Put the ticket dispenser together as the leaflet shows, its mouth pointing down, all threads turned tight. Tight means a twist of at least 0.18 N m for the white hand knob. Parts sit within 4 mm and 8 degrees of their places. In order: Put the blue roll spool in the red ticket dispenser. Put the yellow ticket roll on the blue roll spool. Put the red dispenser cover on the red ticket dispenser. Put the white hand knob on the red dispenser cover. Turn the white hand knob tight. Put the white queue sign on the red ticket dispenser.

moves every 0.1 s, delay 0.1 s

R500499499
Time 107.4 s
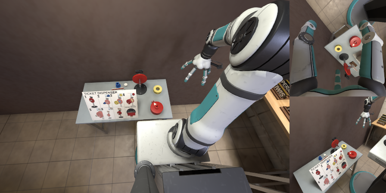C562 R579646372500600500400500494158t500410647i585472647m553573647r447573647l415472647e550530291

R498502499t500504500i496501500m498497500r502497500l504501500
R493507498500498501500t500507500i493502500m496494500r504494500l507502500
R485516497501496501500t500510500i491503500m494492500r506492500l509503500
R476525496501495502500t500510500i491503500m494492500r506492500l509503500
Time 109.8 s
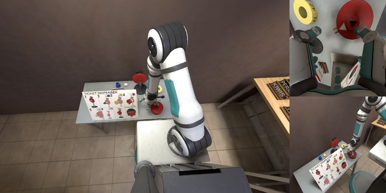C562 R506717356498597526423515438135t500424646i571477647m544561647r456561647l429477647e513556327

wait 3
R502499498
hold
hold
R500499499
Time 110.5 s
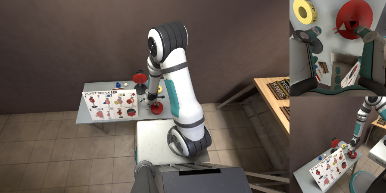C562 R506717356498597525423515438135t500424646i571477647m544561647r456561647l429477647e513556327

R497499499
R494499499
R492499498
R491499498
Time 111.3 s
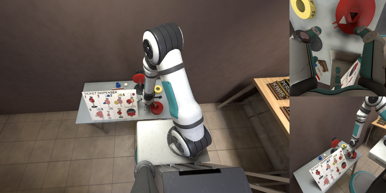C562 R501717355498597525423515438135t500424646i571477647m544561647r456561647l429477647e510556325

hold
Rr499500500
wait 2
R499499499
R496499499
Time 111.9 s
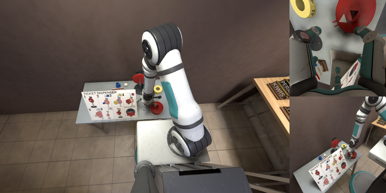C562 R500717355498597525423515438135t500424646i571477647m544561647r456561647l429477647e509556325

R492499499
R489499498
R488499498r499501499
R488499498
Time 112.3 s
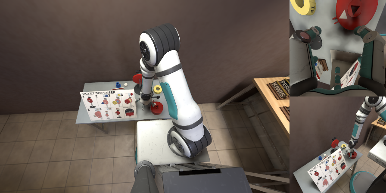C562 R496717355498597526423515438134t500424646i571477647m544561647r456560647l429477647e507556324

R489499498r499502499
R491499498
R494499499
R497499499r499502499
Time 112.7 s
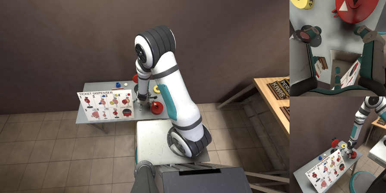C562 R491717354498597525423515438134t500424646i571477647m544561647r456560647l429477647e504557322

hold
hold
hold
R504496499t500501500m500499500r500501500
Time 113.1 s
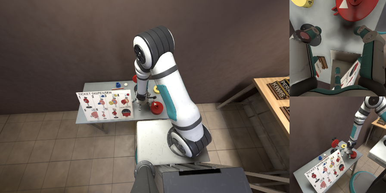C562 R490717354498597525423515438135t500424646i571477647m544561647r455561646l429477647e503557322

R507492500
R511485504499500502500r501499501
R514477508497500504500
R514466514496500507500
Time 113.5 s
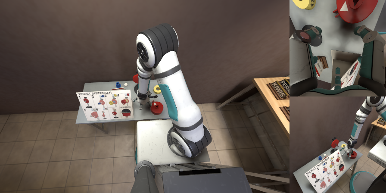C562 R493714355497597525423514438135t500425646i571477647m544560647r455562646l429477647e507554321

R513458520495500509500r500499500
R512453524495498509500
R511450527495497508500
R509449529496495506500
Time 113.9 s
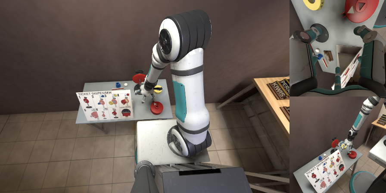C562 R497696364485597518423500436134t500425646i571477647m544560647r456561647l429477647e522542314

R507448529497494505500
R506447529498493503500
R506447528499493502500
R506447527500493501500
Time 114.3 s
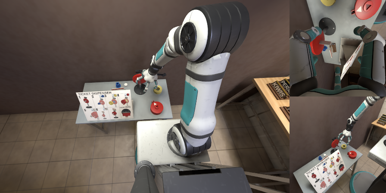C562 R500674377477597512429491430134t500425646i571477647m544560647r456561647l429477647e531535305

R506446527500493499500
R507446526500493498500
R506446526500494498500
R506446525501494497500
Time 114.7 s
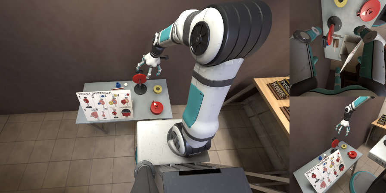C562 R502651389477597509437492423134t500425646i571477647m544560647r456561647l429477647e534533300

R507445524502495496500
R507445524502495496500
R507446523502496496500
R507452520502497496500
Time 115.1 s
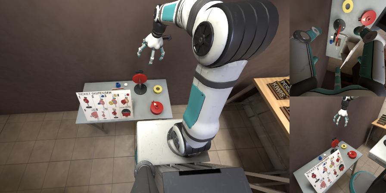C562 R504627400481598509443497418134t500425646i571477647m544560647r456561647l429477647e535532299

R506458516502498496500
R504470511502499497500
R503481506
R502491502501499500500
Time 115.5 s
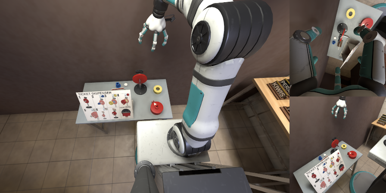C562 R507608408487598511446503416134t500425646i571477647m544560647r456561647l429477647e534533301

hold
R501499499500500500500
hold
hold
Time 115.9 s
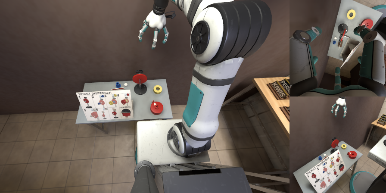C562 R507607409487598512446503416134t500425646i571477647m544560647r456561647l429477647e534533302

hold
B500503500
B499509500
B497517500
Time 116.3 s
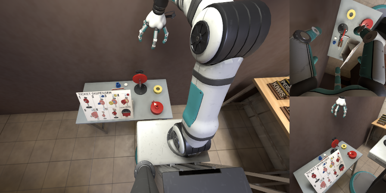C562 R506607409487598512446503416134t500425646i571477647m544560647r456561647l429477647e533533301

B496523500
B496529500
B495535500
R500500499 B495540499
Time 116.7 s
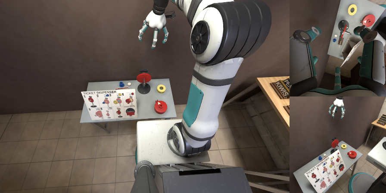C562 R506607408487598512446503416134t500425646i571477647m544560647r456561647l429477647e536533302

B494545499
B493549500
B492552500
B492554499
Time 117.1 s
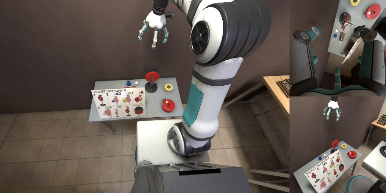C562 R506607408487598512446503416134t500425646i571477647m544560647r456561647l429477647e537533302

B492556499
B492558500
B492558500
B492557499
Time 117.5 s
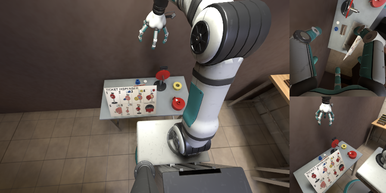C562 R506607408487598512446503416134t500425646i571477647m544560647r456561647l429477647e537533302

B492556499
B493555500
B493552500
B493548500
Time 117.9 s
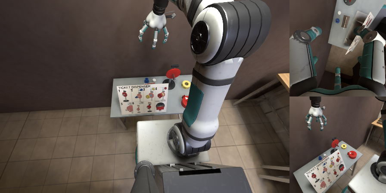C562 R507607409487598512446503416134t500425646i571477647m544560647r456561647l429477647e537533302

B494544500
B495539500
B495533499
B496528499
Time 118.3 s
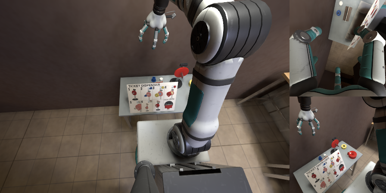C562 R507607409487598512446503416134t500425646i571477647m544560647r456561647l429477647e537533302

B497522500
B498515500
B498509500
hold
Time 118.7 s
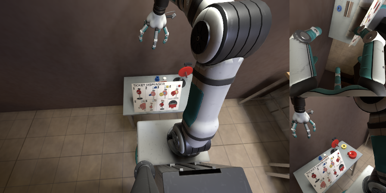C562 R507607409487598512446503416134t500425646i571477647m544560647r456561647l429477647e536533302

hold
hold
hold
hold
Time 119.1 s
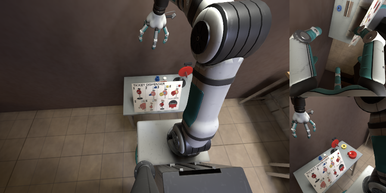C562 R507607409487598512446503416134t500425646i571477647m544560647r456561647l429477647e534533301

hold
hold
hold
hold
R501500499
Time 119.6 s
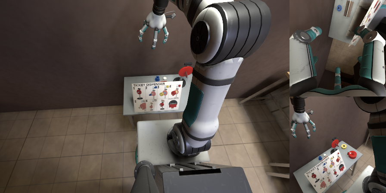C562 R507607408487598512446503416134t500425646i571477647m544560647r456561647l429477647e534533301

R501504499e500505501
R501508498e500510500
R502512498e500514500
R502514499e500517501
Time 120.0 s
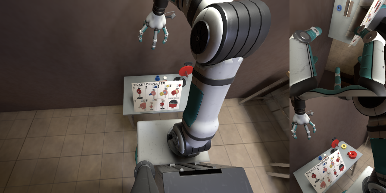C562 R506607408487598512446503416134t500425646i571477647m544560647r456561647l429477647e534533301

R502518499e500520501
R501522499e500521501
R501525499e500521501
R501523498e500521501
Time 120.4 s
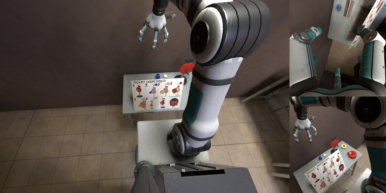C562 R506608409487598512446503416134t500425646i571477647m544560647r456561647l429477647e534532302

R501521498e500521500
R501519499e500521501
R502519499e500521501
R502520499e500521501
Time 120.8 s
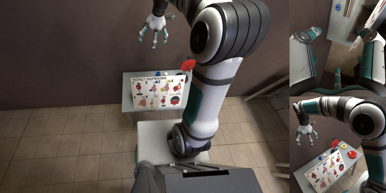C562 R506609408487598512446503416134t500425646i571477647m544560647r456561647l429477647e534533302

R502519499e500521501
R501519499e500521501
R501518499e500521500
R501520499e500521501
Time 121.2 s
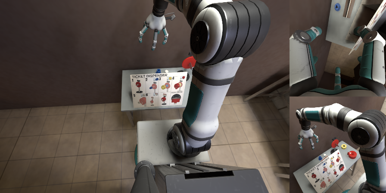C562 R506609408487598512446503416134t500425646i571477647m544560647r456561647l429477647e534533302

R501519499e500521500
R501520498e500521500
R502519498e500521500
R502520499e500521501
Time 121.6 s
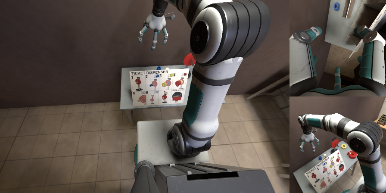C562 R506609408487598512446503416134t500425646i571477647m544560647r456561647l429477647e534532302

R501519499e500521501
R501519499e500521501
R501519499e500521501
R501521499e500521501
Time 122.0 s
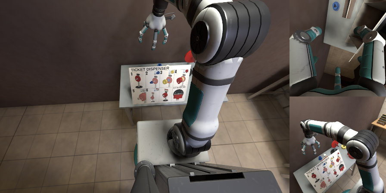C562 R506608408487598512446503416134t500425646i571477647m544560647r456561647l429477647e534532302

R501519499e500521501
R502519499e500521500
R502519499e500521500
R501520499e500521501
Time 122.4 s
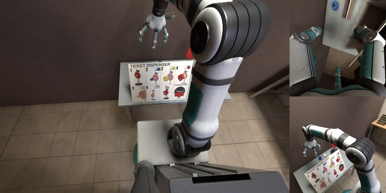C562 R507608409487598512446503416134t500425646i571477647m544560647r456561647l429477647e534532302

R501519499e500521501
R501519499e500521500
R501520499e500521500
R501520499e500521500
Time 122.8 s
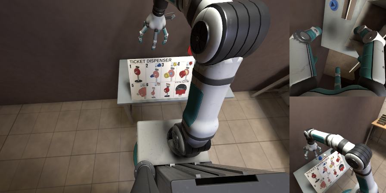C562 R506608409487598512446503416134t500425646i571477647m544560647r456561647l429477647e534532302

R501520498e500521500
R501518499e500521500
R501516499e500521500
R502513499e500519500
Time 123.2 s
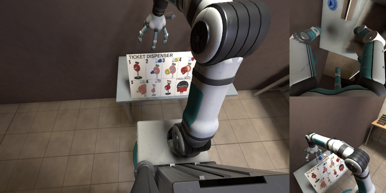C562 R506608409487598512446503416134t500425646i571477647m544560647r456561647l429477647e534532302

R502509499e500514500
R501505499e500507501
hold
hold
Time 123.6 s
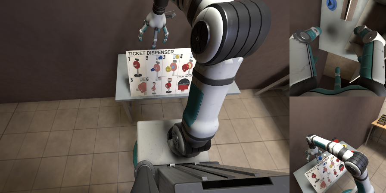C562 R506607409487598512446503416134t500425646i571477647m544560647r456561647l429477647e534533302

hold
R502501499
R504503501t500504500i497501500m498497500r502497500l503501500
R507506505500500499500t500507500i494502500m496495500r504494500l506502500
R511512510500500497500t500510500i491503500m494492500r506492500l509503500
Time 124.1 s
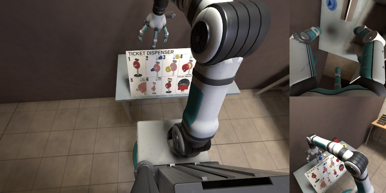C562 R507607409487598512446503416132t500426646i571477647m544560647r456560646l429477647e534533302

R515518515500500496500t500509500i490503500m494491500r507491500l510503500
R519524519500500496500t500507500i489504500m493491500r507491500l511504500
R522527522500500496500t500505500i489504500m493491500r507490500l511504500
R523528522500500495500t500505500i489504500m493491500r507490500l511504500
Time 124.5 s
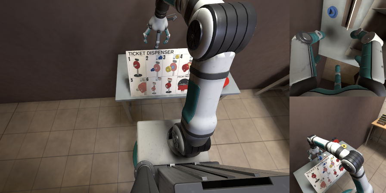C562 R513615415492599511447505416108t500437646i559481647m536550647r464550646l441481647e534537309

R522529521500500495500t500506500i489503500m493491500r507490500l511503500
R520530521500500496500t500507500i494502500m497496500r503496500l506502500
R518532521500500496500t500508500i495501500m497496500r503496500l505501500
R516534519500501496500t500510500i496501500m498496500l504501500
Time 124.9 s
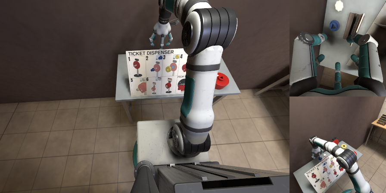C562 R522628425499599510447508415087t500444646i547485647m529540647r471539647l453485647e535544320

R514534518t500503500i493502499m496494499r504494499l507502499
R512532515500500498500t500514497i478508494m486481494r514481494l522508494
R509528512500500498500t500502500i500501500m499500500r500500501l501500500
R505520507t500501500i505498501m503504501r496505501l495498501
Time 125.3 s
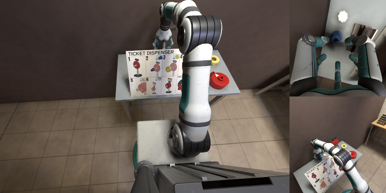C562 R528643433503600509447510416068t500454646i538488645m524532645r477532645l462488645e535553330

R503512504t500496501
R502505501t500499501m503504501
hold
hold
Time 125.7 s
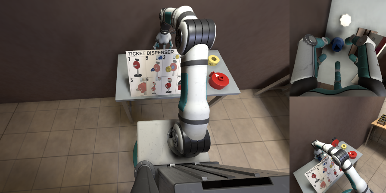C562 R530650436504599509447510416074t500455646i542486646m526536646r473536646l458486646e535556333

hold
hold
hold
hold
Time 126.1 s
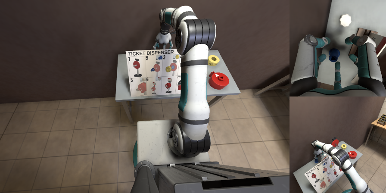C562 R530650436504599510447510416074t500455647i543486646m526536647r473537646l457486646e535556333

R499493497
R495487494501500500500
R487480489502500500500
R481476486502500500500
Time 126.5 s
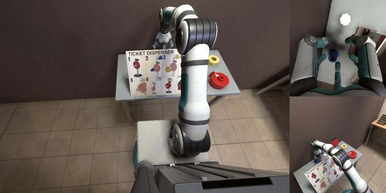C562 R528647434504599511447511416074t500455647i543486646m526536647r473537646l457486646e534553329

R476484487
R474497492
R479511501499500500500
R486520508498500500500
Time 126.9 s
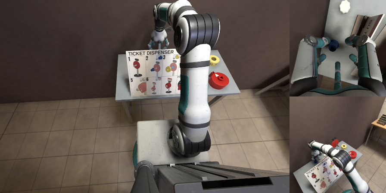C562 R518642431504599512447513416074t500455647i543486646m526536647r473537646l457486646e531550327

R495520510498500500500
R500513508
R502505503
R501501500
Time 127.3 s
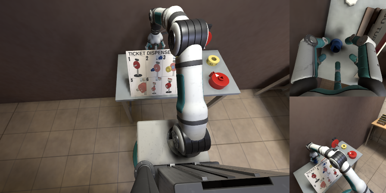C562 R515650434505599509447511416074t500455647i543486646m526536647r473537646l457486646e529557332

hold
hold
R499504500t500502500i499501500m499498500r501499500l501501500
R496510500t500506500i496502500m497495500r503496500l504502500
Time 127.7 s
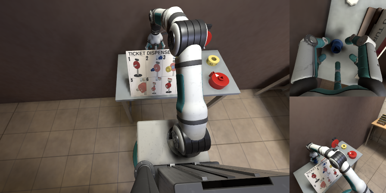C562 R514650435505599510447511416074t500455647i543486646m526536647r473537646l457486646e529557333

R493517500t500509500i492503500m495493500r505494500l508503500
R492523500t500510500i490503500m494492500r506492500l510503500
R495524500t500511500i489503500m493491500r507491500l511503500
R498520500t500511500i489504500m493491500r507491500l511504500
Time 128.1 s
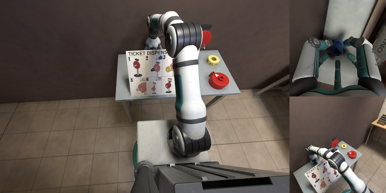C562 R511660435505599510447511416052t500467647i533489646m520528647r479529646l467489646e527561335

R500514499t500511500i489504500m493490500r507491500l511504500
R501509499t500506500i489504500m495494500r507491500l511504500
Rt500506500i495501500m498498500r503496500l505501500
Rt500505498i495501498m496494497r503496498l505502498
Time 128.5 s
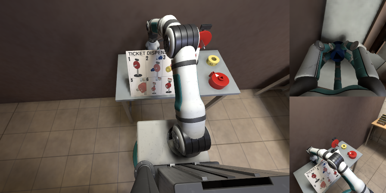C562 R511664435505599510447511416036t500475648i524492648m515521648r485522648l475492648e527562337

Rt500513493i484505491m489484490r509486491l517505490
Rt500520488i475508484m483476483r516478484l526509483
Rt500522487i472509482m481474481r517476482l529509481
hold
hold
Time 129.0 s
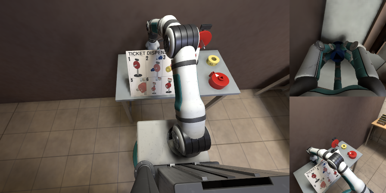C562 R511664435505599510447511416033t500477646i522493646m515520647r485521646l477492646e527562337

R501497499
R502491499
R504480498502501500500
R508470496505502500500
R516460494509505499500
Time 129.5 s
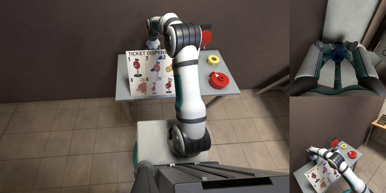C562 R512659435505599512446512417033t500477646i522493646m515520647r485521646l477492646e527560335

R523455492512507499500
R529452488515508499500
R534452485518509499500
R538453484519509500500
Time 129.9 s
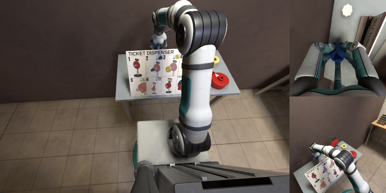C562 R522640432508595531438529427033t500477646i522493646m515520647r485521646l477492646e532545321

R540455483519508501500
R542457482519508501500i474510483m481476482
R542458482519508502500
R543460481519508502500
